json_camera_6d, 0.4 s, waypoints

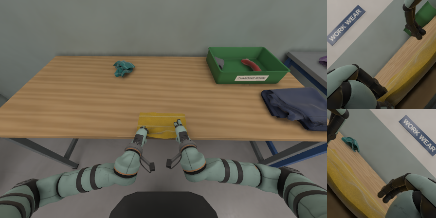R 62 103 573, -7 10 99, -11 -99 9, 48, tips 12 9 104, 17 70 105, 3 70 105. L -80 114 573, 8 10 99, -12 99 -9, 2, tips 12 -29 105, 18 -43 105, 3 -44 106. Base. Head 0 43. Camera 542, 0 -62 -78
{"right": {"position": [0.062, 0.103, 0.573], "rotation": [-0.991, 0.105, -0.080, -0.112, -0.990, 0.090], "gripper": 0.048, "thumb": [0.012, 0.009, 0.104], "index": [0.017, 0.070, 0.105], "middle": [0.003, 0.070, 0.105]}, "left": {"position": [-0.080, 0.114, 0.573], "rotation": [0.989, 0.117, -0.090, -0.124, 0.989, -0.085], "gripper": 0.002, "thumb": [0.012, -0.029, 0.105], "index": [0.018, -0.043, 0.105], "middle": [0.003, -0.044, 0.106]}, "base": [0.000, 0.000, 0.000], "head": [-0.001, 0.752]}

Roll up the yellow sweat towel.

{"right": {"position": [0.062, 0.094, 0.573], "rotation": [-0.991, 0.102, -0.083, -0.111, -0.989, 0.103], "gripper": 0.048, "thumb": [0.013, 0.009, 0.105], "index": [0.017, 0.070, 0.105], "middle": [0.003, 0.070, 0.105]}, "left": {"position": [-0.080, 0.115, 0.573], "rotation": [0.990, 0.109, -0.086, -0.117, 0.989, -0.094], "gripper": 0.000, "thumb": [0.014, -0.049, 0.098], "index": [0.016, -0.031, 0.101], "middle": [0.004, -0.038, 0.102]}, "base": [-0.001, 0.000, 0.000], "head": [-0.001, 0.751]}
